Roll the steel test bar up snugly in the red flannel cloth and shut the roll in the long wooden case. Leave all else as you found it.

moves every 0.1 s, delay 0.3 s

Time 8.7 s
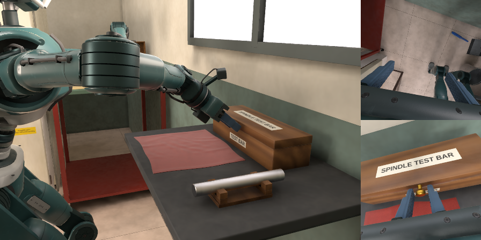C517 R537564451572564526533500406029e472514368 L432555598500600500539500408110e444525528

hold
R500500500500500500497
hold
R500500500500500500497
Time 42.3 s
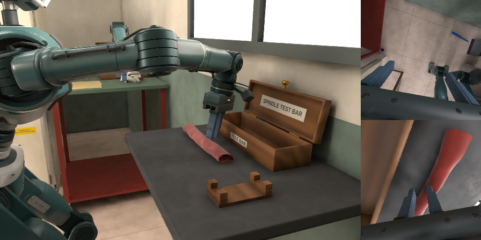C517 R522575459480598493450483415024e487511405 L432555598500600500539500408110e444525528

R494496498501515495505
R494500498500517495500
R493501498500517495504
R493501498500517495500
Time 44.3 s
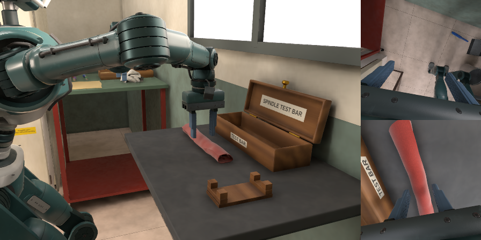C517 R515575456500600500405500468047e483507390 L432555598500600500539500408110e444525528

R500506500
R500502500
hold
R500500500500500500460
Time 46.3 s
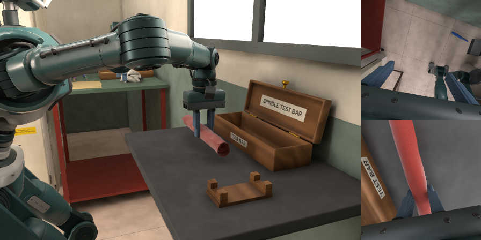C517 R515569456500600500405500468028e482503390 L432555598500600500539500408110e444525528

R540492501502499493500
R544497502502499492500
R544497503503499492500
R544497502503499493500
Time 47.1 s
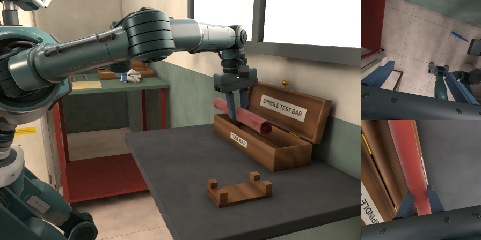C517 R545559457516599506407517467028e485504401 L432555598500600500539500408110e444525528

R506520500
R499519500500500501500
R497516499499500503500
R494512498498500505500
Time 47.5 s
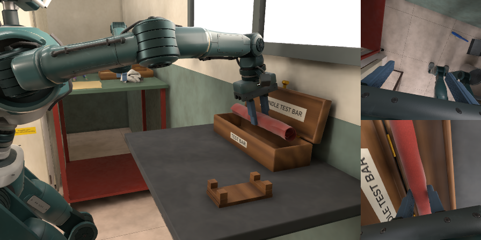C517 R556566458522597508409523467028e487508405 L432555598500600500539500408110e444525528

R493509498498500505500
R494507499499500504500
R496507499499500503500
R497506499
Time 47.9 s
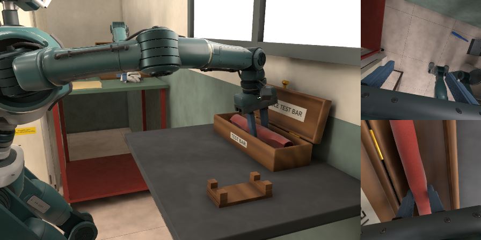C517 R555574457517598506407518466028e488512407 L432555598500600500539500408110e444525528

R497504499
R498501499
hold
hold
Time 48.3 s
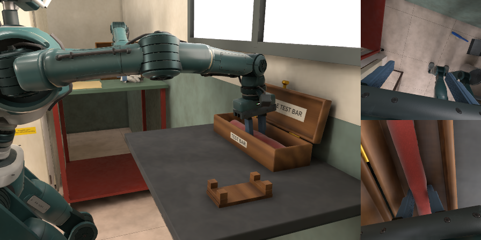C517 R554577457513599505407514466028e488513408 L432555598500600500539500408110e444525528

R500498500500500500500
hold
hold
R499498500
R500497500
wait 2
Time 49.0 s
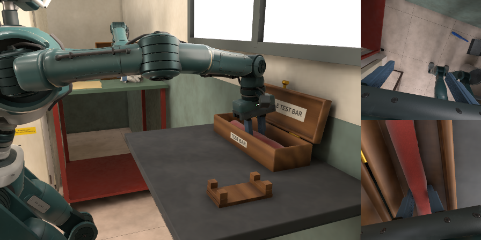C517 R553577457514599505407514466028e488513408 L432555598500600500539500408110e444525528

hold
R500500500500500500511
hold
R499500500
hold
R499498499
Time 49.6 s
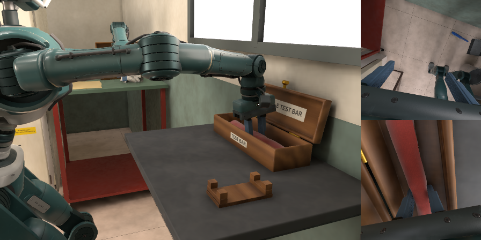C517 R554577457514599505407514466037e488513408 L432555598500600500539500408110e444525528

R497488499
R496479498
R496474498
R496473498499499500500
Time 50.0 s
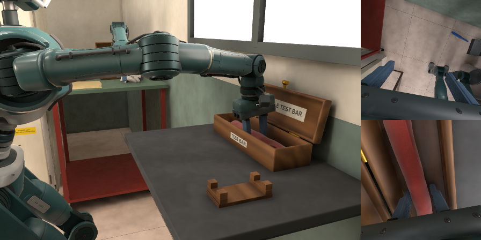C517 R553576457513599505407514466039e488512407 L432555598500600500539500408110e444525528

R498475499497493496500
R499479499495488493503
R499480498494485492500
R499480498494485492500
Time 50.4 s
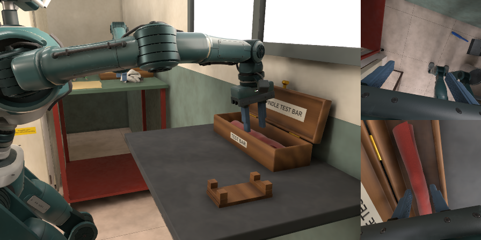C517 R551565456514599504408515464039e487507404 L432555598500600500539500408110e444525528

R499480498494485491500
R499480499494485491500
R500480499495485492500
R501481499495485492503
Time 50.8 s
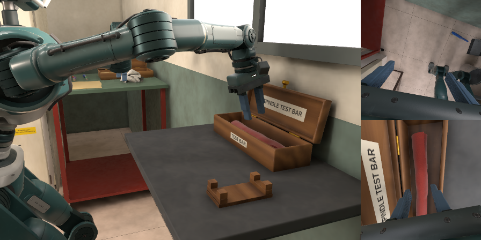C517 R551556455527596500421522443042e484501400 L432555598500600500539500408110e444525528

R502483500494485492500
R502484501494485491500
R503486501494485491500
R504487500494485492500
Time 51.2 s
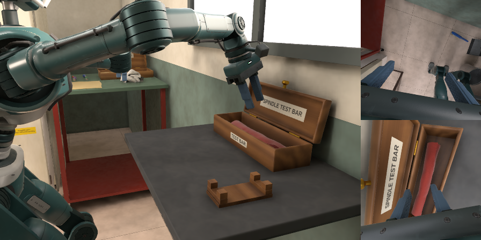C517 R551547455540592500440526425045e482498396 L432555598500600500539500408110e444525528

R504487501494485492500e495493493
R504486502495485491500
R504487502495485491500
R505489502494485492500
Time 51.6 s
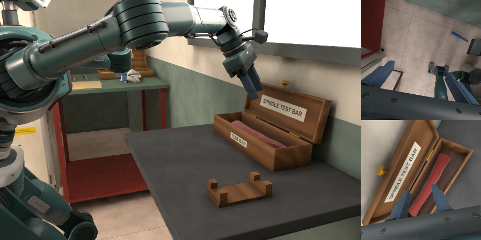C517 R552541455551586502463524411045e480495393 L432555598500600500539500408110e444525528

R506490503494485492500
R508490504495485492500
R511491505495485491500
R514492506494485491500
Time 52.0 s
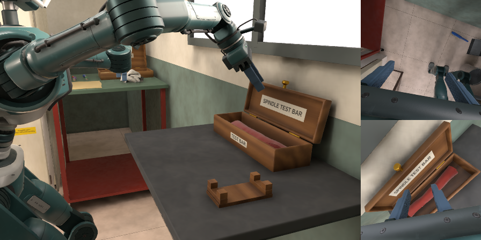C517 R555535456561579508488519403045e479495389 L432555598500600500539500408110e444525528

R516494507494485491500
R518495509495485491500
R518497509495485492500
R516497508495487492500
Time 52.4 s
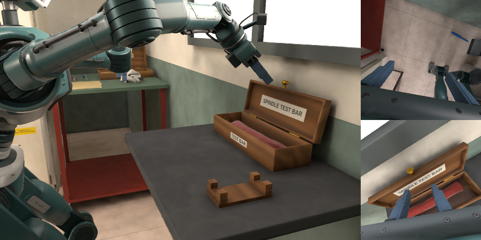C517 R560531458568571516513510401045e479496388 L432555598500600500539500408110e444525528

R510498504497492495500
hold
R500500500
hold
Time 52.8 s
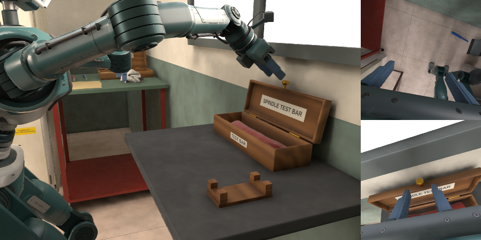C517 R567530462572564526533500406045e480498390 L432555598500600500539500408110e444525528

R502502501500500500497
R511511504
R518518506500500500497
R517516505
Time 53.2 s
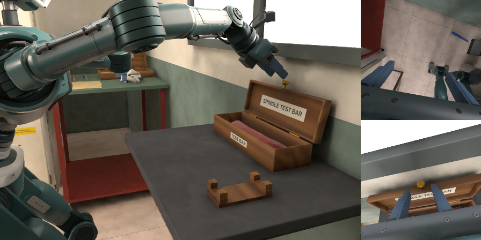C517 R568530462572564526534500406043e480498390 L432555598500600500539500408110e444525528

R511509503500501500497
R504504502
R501502500500500500497
hold
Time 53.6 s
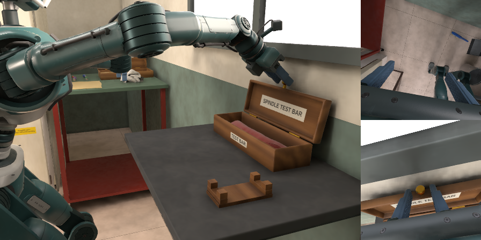C517 R574536464572564526534500406036e483501396 L432555598500600500539500408110e444525528

R500499499500500500497
hold
R500500500500500500497
hold
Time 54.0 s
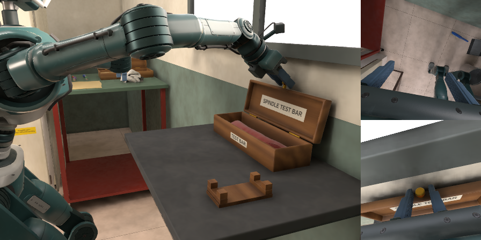C517 R575537464572564526534500406030e483501396 L432555598500600500539500408110e444525528

R500500500500500500497
hold
R500500500500500500497
hold
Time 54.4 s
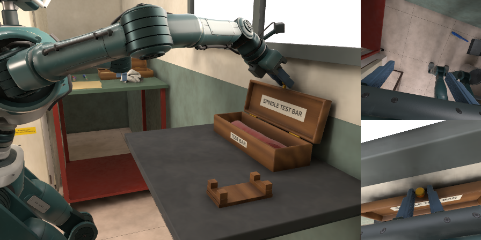C517 R575537464572564526534500406024e483501396 L432555598500600500539500408110e444525528

R500500500500500500497
hold
hold
R500500499500500500497
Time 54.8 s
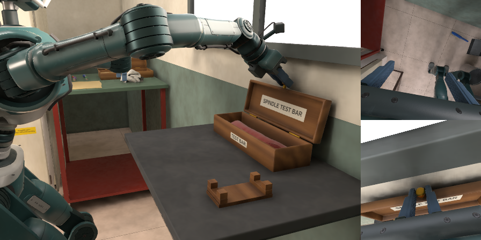C517 R575537464572564526534500406020e483501396 L432555598500600500539500408110e444525528

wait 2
R495500497
R488499495
R480499492e492492483
R474500490e490493478
R469504488
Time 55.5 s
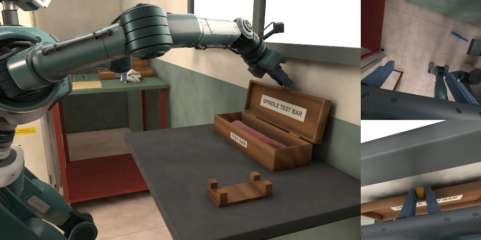C517 R573536464572564526534500406020e482501393 L432555598500600500539500408110e444525528

R465508486
R464514486
R466519486
R468525487
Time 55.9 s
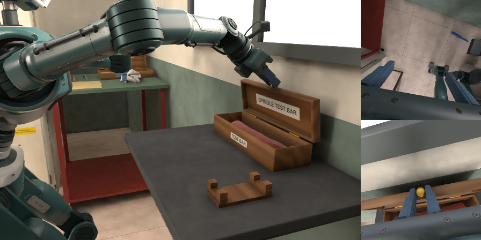C517 R561536459573563526534500406020e477499382 L432555598500600500539500408110e444525528

R472529488
R477530490
R483529492
R488526494
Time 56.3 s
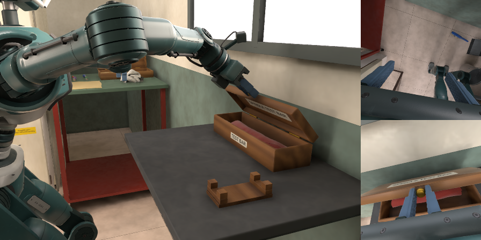C517 R546545454572564526534500406020e473504372 L432555598500600500539500408110e444525528

R492523496e499505497
R495518497
R497512498
R498509498
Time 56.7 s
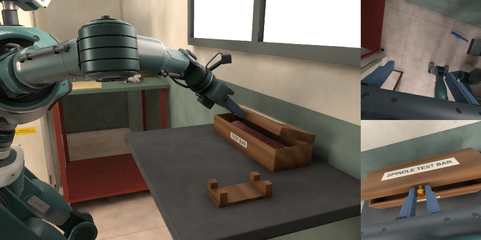C517 R539557451572564526534500406020e471509369 L432555598500600500539500408110e444525528

R498506499
R499504499
hold
R499501499
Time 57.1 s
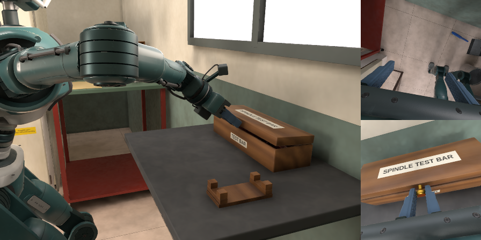C517 R537562451572564526534500406020e471510369 L432555598500600500539500408110e444525528

R499501499
R499502500
hold
R500501500
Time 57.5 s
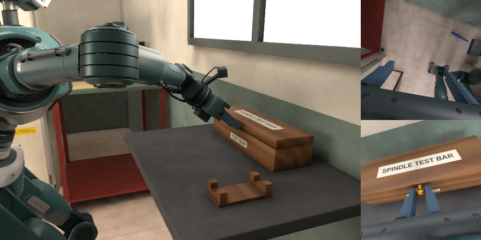C517 R537564451572564526534500406020e472510368 L432555598500600500539500408110e444525528

R500501500
R500502500
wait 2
R499502500500500501520
hold
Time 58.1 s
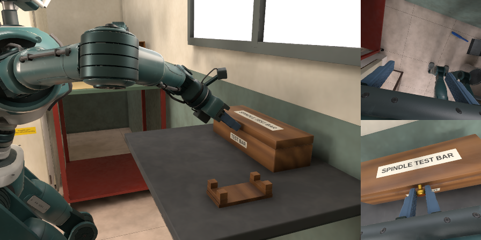C517 R537564451573564526534500406019e472511369 L432555598500600500539500408110e444525528

hold
R500500500
hold
hold
R496496498500500500510
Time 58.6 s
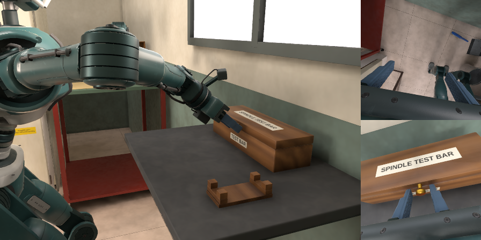C517 R537565451572564526534500406039e472511369 L432555598500600500539500408110e444525528

R488489495
R481482493500500500512
R477478492
R475475491500500500517
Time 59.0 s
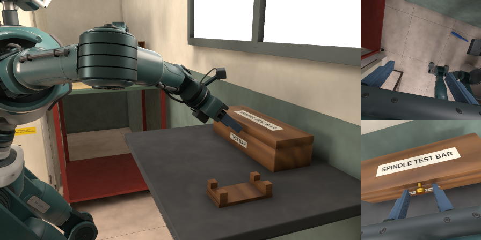C517 R535563450572564526534500406049e470511367 L432555598500600500539500408110e444525528

R473473490
R471471490500500500521
R470469490
R477476491
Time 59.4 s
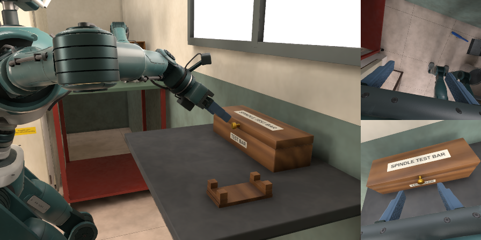C517 R523552446572564526534500406075e463511359 L432555598500600500539500408110e444525528

R489490496
hold
hold
hold
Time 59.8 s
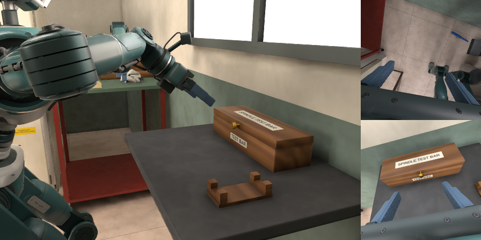C517 R513542442572564526534500406090e458511355 L432555597500600500539500408110e444525528

hold
hold
hold
hold
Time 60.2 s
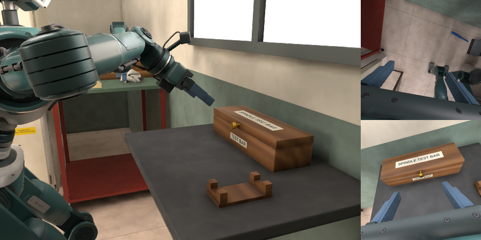C517 R514542442572564526534500406090e458511355 L432555598500600500539500408110e444525528

hold
hold
hold
hold
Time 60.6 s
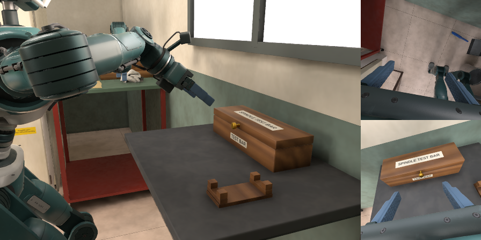C517 R514542442572564526534500406090e458511355 L432555598500600500539500408110e444525528

hold
hold
hold
hold
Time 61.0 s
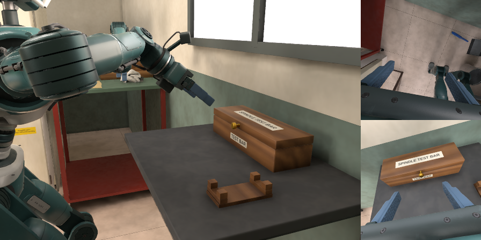C517 R514542442572564526534500406090e458511355 L432555598500600500539500408110e444525528

done
